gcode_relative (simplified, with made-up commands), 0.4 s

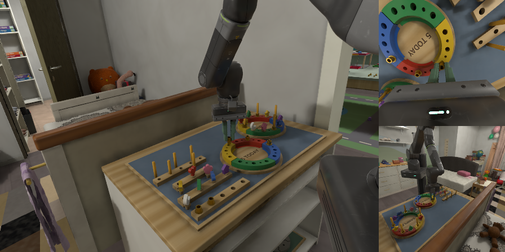R 465 355 71, 0 0 -100, -37 93 0, 14. Base. Camera -276 232 439, 87 32 -39, 31 -95 -9

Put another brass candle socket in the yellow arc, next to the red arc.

G91 G1 X2.5 Y0.6 Z-3.0 A0.0 B0.0 C0.0 S0.0
